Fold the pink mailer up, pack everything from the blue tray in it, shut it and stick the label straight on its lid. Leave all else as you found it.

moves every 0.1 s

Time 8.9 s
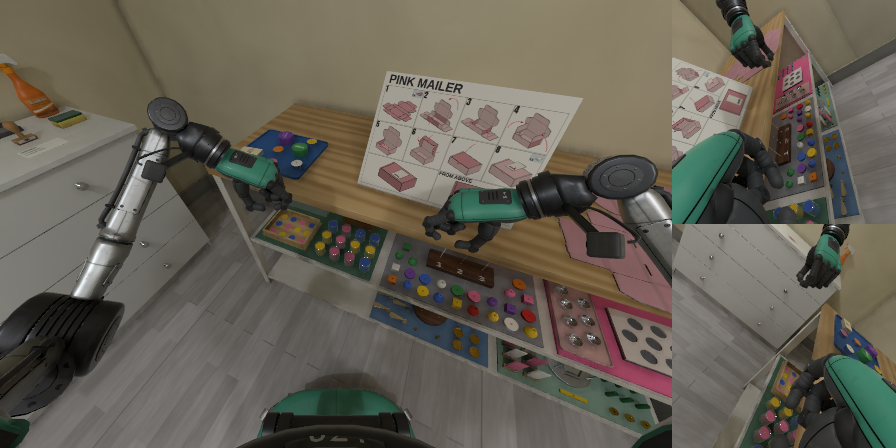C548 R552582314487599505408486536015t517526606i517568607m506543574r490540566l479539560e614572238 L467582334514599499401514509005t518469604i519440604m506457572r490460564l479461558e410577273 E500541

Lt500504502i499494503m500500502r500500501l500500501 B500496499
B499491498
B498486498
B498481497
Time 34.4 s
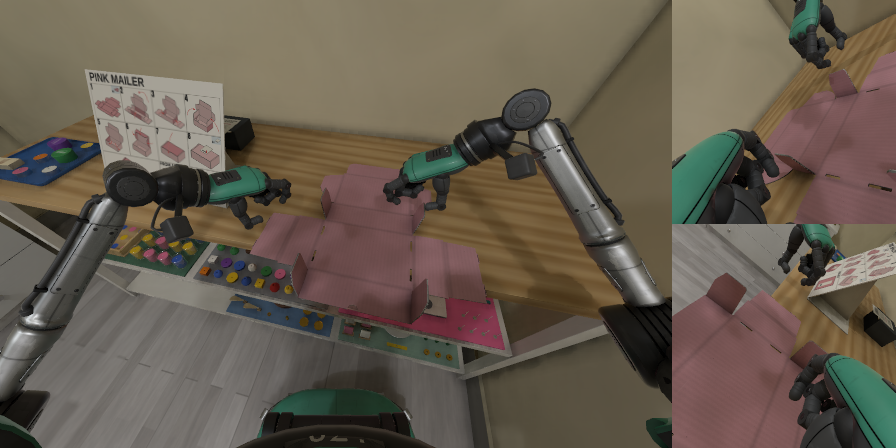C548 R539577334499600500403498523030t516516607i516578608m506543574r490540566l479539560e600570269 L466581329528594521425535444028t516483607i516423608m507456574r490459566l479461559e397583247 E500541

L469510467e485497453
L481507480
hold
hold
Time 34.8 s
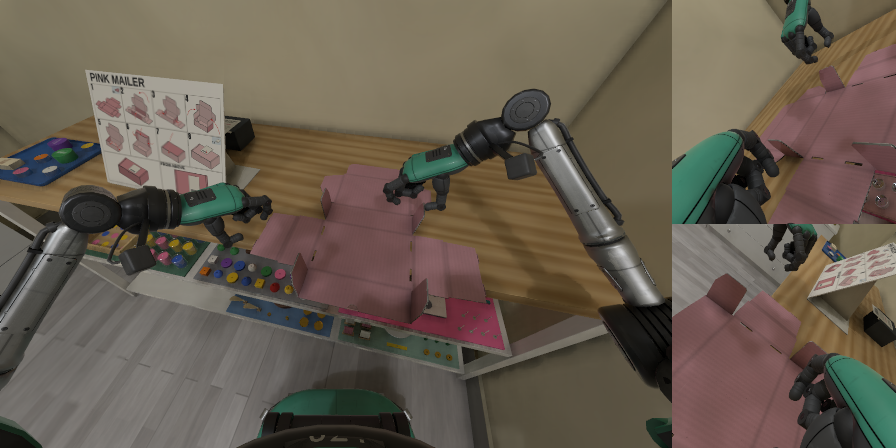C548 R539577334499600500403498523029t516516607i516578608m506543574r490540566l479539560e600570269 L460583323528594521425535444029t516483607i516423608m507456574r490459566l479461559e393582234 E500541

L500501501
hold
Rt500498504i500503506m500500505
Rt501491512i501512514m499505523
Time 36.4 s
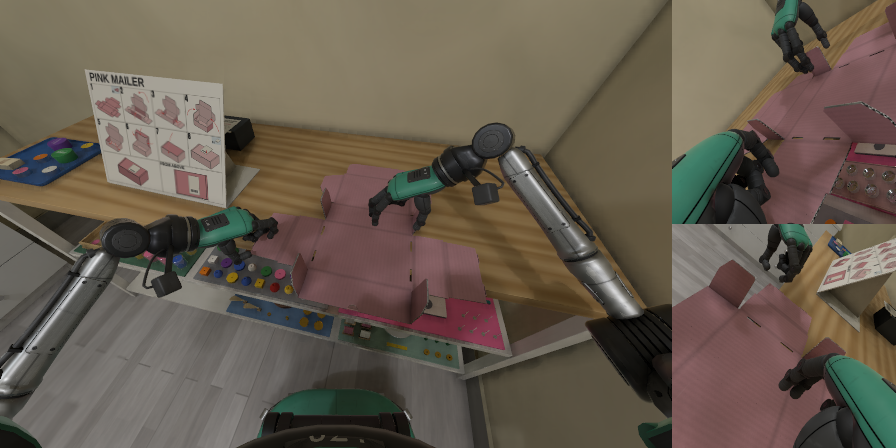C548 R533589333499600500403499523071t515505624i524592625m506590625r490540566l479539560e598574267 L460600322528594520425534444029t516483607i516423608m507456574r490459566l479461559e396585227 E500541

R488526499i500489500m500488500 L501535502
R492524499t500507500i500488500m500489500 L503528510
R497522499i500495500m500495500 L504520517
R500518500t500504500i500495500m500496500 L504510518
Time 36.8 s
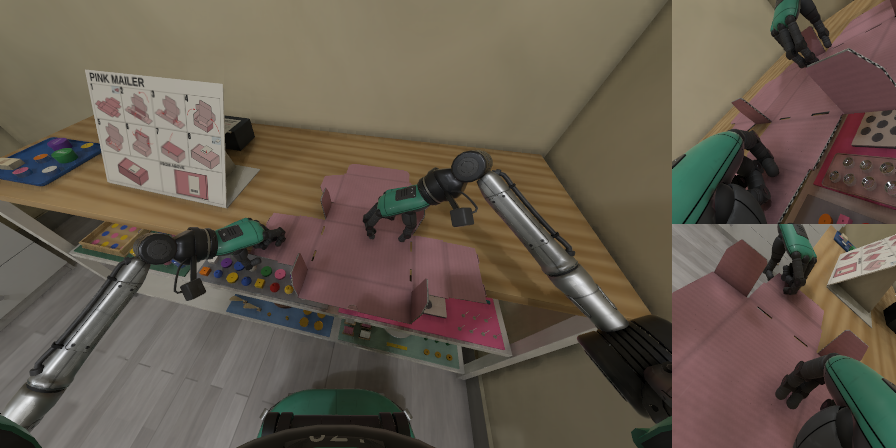C548 R530600333499600500403499523052t515513624i523581625m506579625r490540566l479539560e597578264 L461610327528594520425535444029t516483607i516423607m507456574r490460566l479461559e399588228 E500541

R500514500t500499500i500499500m500499500 L503502514
R500512500t500505500i500496500m500496499r500500499l500500499 L501501508
R500512500t500501500i500499500m500499500r499500500l500499500 L501499503
R500512500t500506500i500497500m500497500 L501486501501502499500
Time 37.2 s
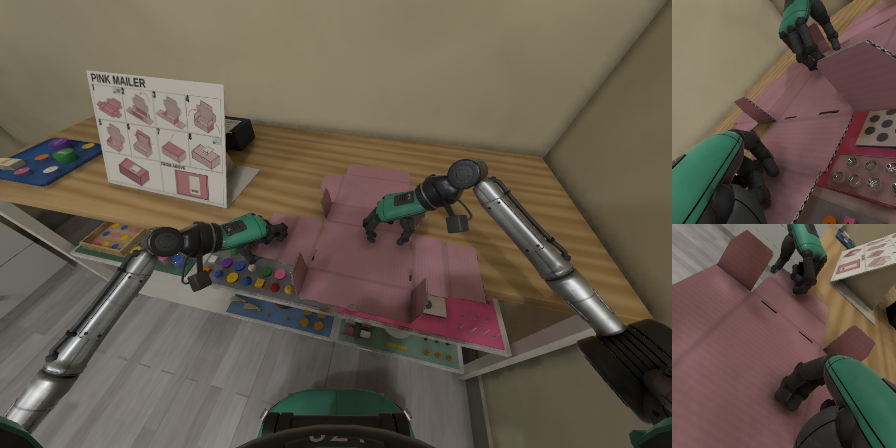C548 R530602334499600501403499523048t515514624i523578625m506577625r490540565l478539559e597579264 L462610330528594520424535445029t516483607i516423607m507456574r490459566l479461559e400588232 E500541

Rt500512499i500495499m500496499r500500497l501500497 L503470501502504498500i500499501
R501512500t501513499m500495499l501501497 L507462500501508498500
Rm500497499 L512461498500513499500e497494525
Rt500510499i500498500m500501500r500500497l501501498 L520461495499516502500i500501500e500493534
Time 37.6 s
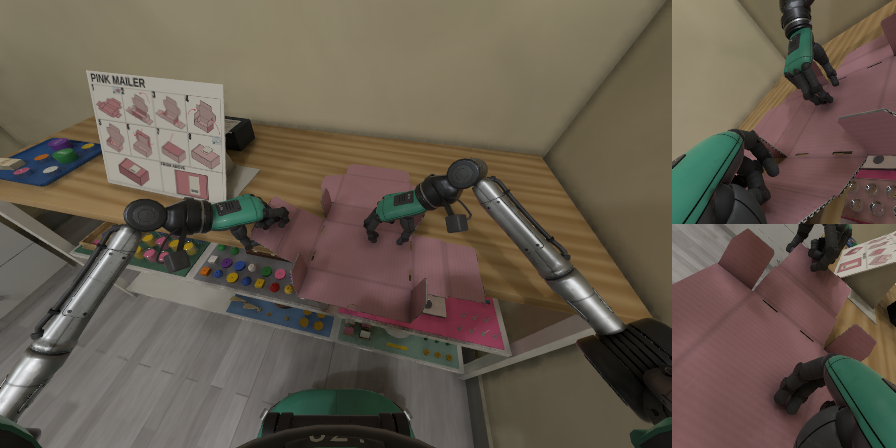C548 R531602334500600501403500523043t515515624i524575625m506572624r490540563l479540557e597579264 L466594329533593518418537457030t516484607i516422608m507456574r490460566l479461559e398586239 E500541

Rt500507500i500499501l500500498 L527462493498518504500
Rt500506500i500500501m500503501r500500497l500500498 L534467492497518505500
Rt500505500i500501501r500501498l500501498 L539472490497518506500
Rt500505500i500502500m500502500r500501500l500501500 L543480489498517506500
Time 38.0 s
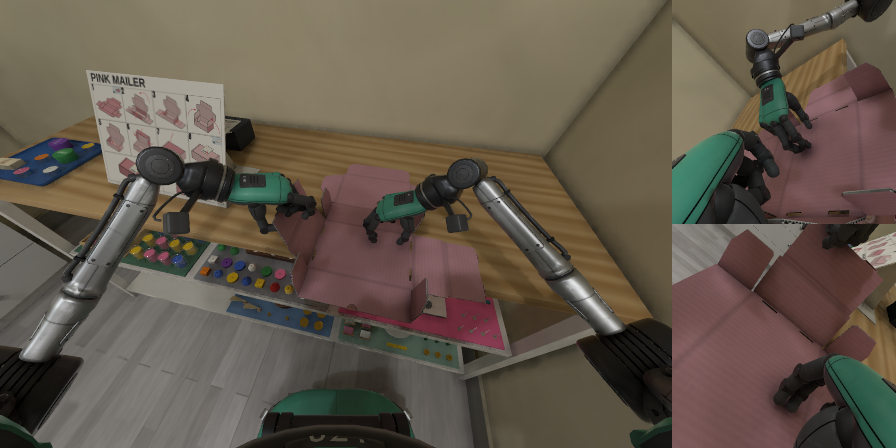C548 R530602333499600501403499523045t515514624i523574625m506575625r490540559l479541554e597579264 L481580323528596507406528480029t516484607i516423608m507456574r490459566l479461559e402582257 E500541

Rt500504500m500502500r500501502l500500501 L545487488498514506500
Ri500503500l500499502 L545496489499511505500
Rt500503500r500500502l500499502 L540502490499509504500t501499499
Rr500500502 L524503494499505502500
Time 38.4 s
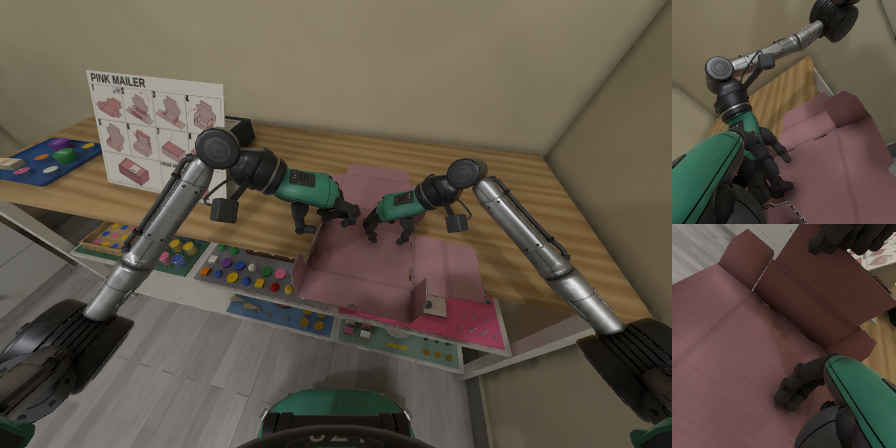C548 R530602333500600501403500523046t515515624i523574625m506576625r490541562l478540556e597579264 L499579318521598501402521495029t516483607i516423608m507456574r490459566l479461559e412580271 E500541

Rl501500502 L508501497500503500500
Rr500500502 L497498485500508494500t501500500
L495497471500514490500
L506502466499514492500
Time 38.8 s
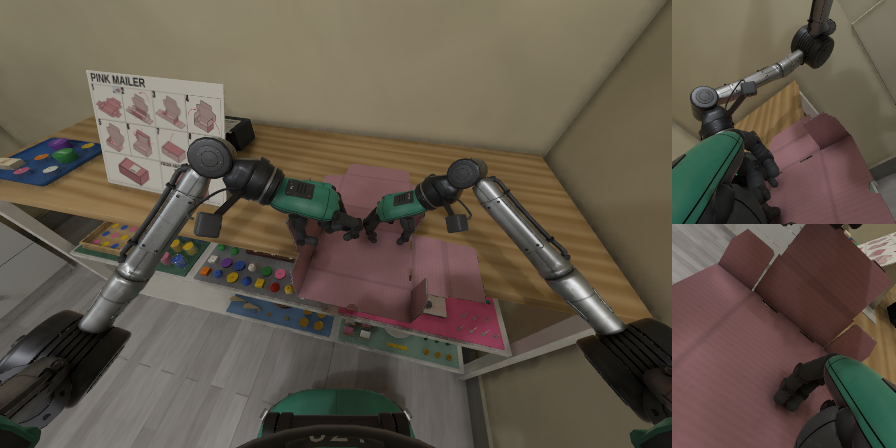C548 R531602333500600501403500523046t515514624i523574625m506576625r490541564l479540558e597579264 L499578309529596498405529509029t517483607i516423608m507456574r490459566l479461559e411582268 E500541

L518507468499511497500
L524511470499509499500t499500500
L525514471500507500500e512512493
L524518473
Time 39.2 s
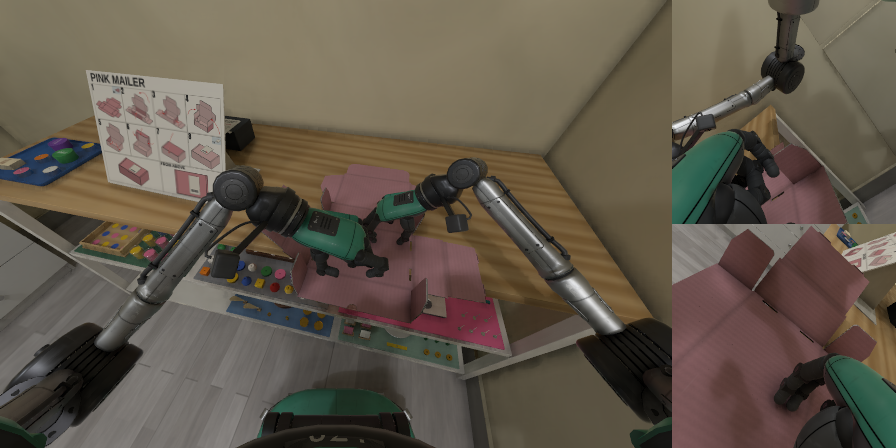C548 R530602333500600501403499523046t515514624i523574625m506576625r490541564l479540558e597579264 L509583295530595494407530520028t516483607i516423608m507456574r490459566l479461559e415586264 E500541

L523523476499500500500
L522526478499498499500
L521529480500496499500
L519532485500494498500
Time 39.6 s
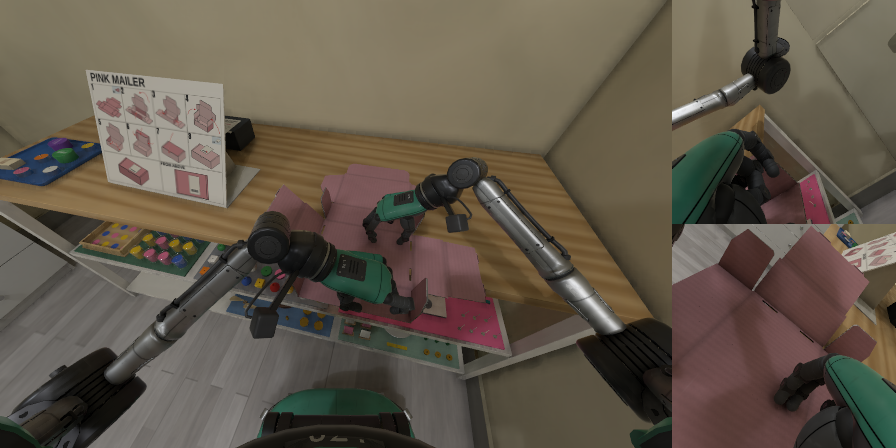C548 R530602333500600501403499523046t515514624i523574625m506576625r490541564l479540558e597579264 L519595285531595495406531516028t516483607i516423608m507456574r490459566l479461559e417592257 E500541

L516534492499491495500
L511534501499486493500
L507530509500482493500
L505518515500479495500
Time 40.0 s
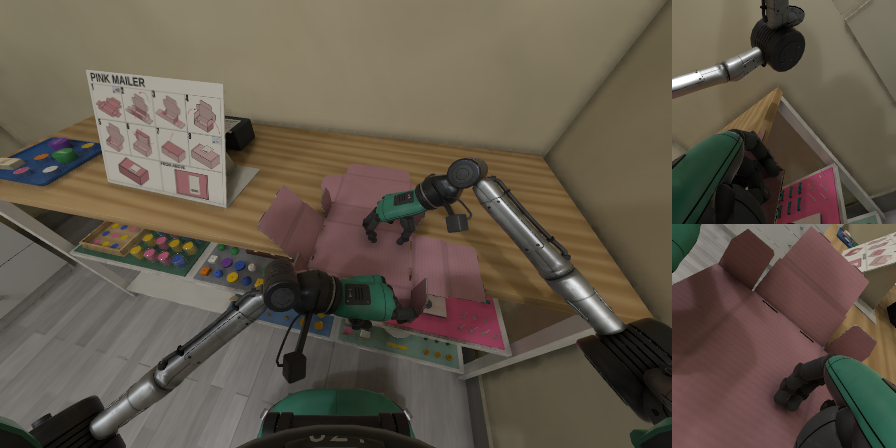C548 R530602333500600501403499523046t515514624i523574625m506576625r490541564l479540558e597579264 L524608285540592502408540495028t516483607i516423608m507456574r490459566l479461559e416596243 E500541

L503507518500478498500
L501501513501486499500
L500500507501495500500
hold
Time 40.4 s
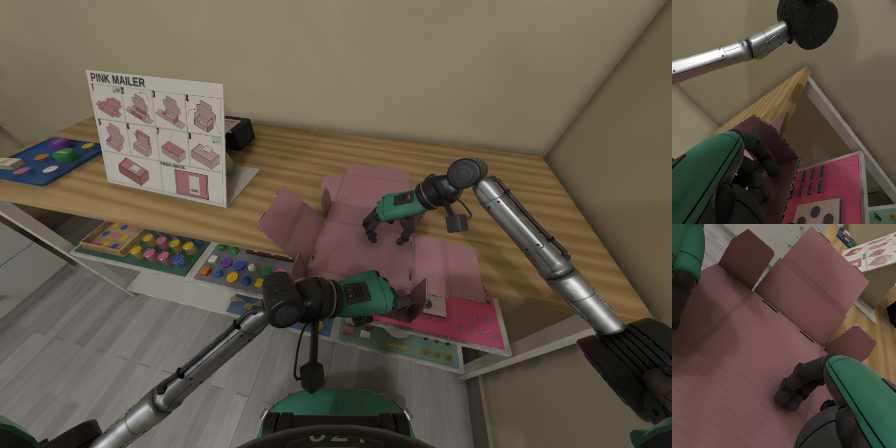C548 R530602333500600501403499523046t515514624i523574625m506576625r490541564l479540558e597579264 L524609290540591509411541481028t516483607i516423608m507456574r490459566l479461559e418598237 E500541

L500500502
L500500503500498500500
L501500510500488500500e512506484
L501498516500480500500
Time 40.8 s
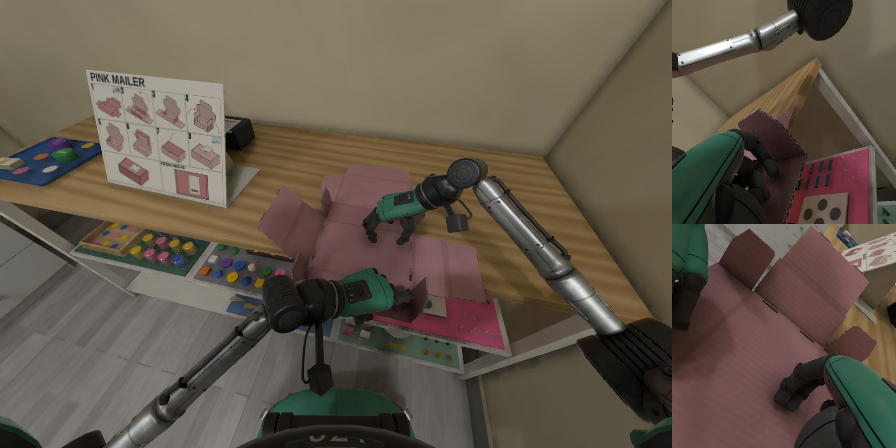C548 R530602333500600501403499523046t515514624i523574625m506576625r490541564l479540558e597579264 L524609292538591513414541470029t516483607i516423608m507456574r490459566l479461559e420599234 E500541

L501491513500484500500
L501484508
L501481508498499504500
L502480510497500506500
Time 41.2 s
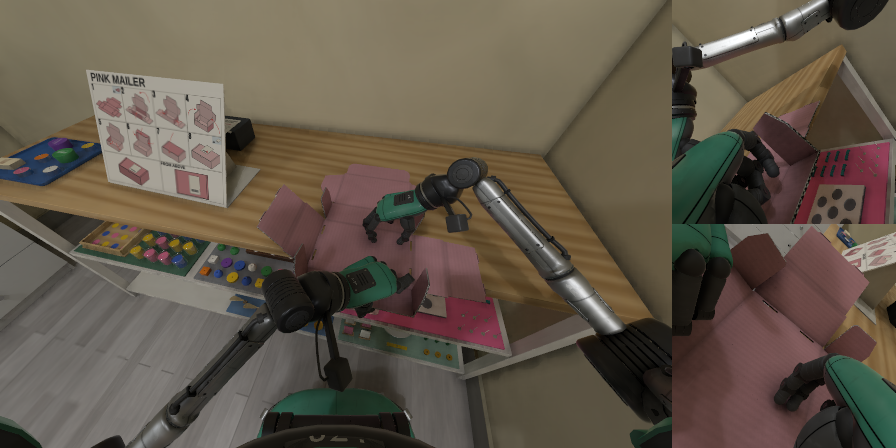C548 R531602333500600501403499523046t515514624i523574625m506576625r490541564l479540558e597579264 L525602295534593515416537461030t517485607i516423608m507456574r490459566l479461559e426601233 E500541

L504480514498500505500
L505482517
L504485519
L504488521t497498499
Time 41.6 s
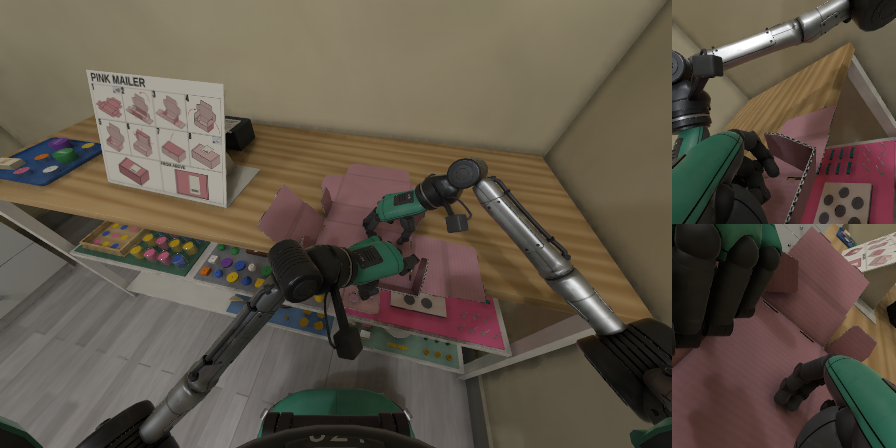C548 R531602334500600501403499523046t515514624i523574625m506576625r490541564l479540558e597579264 L526596301531594515415534461030t518485607i516423608m507456574r490459566l479461559e432601242 E500541

L505492521t497497498e505495523
L505496520e498493524
L503499514t496498499e496495517
L501500505
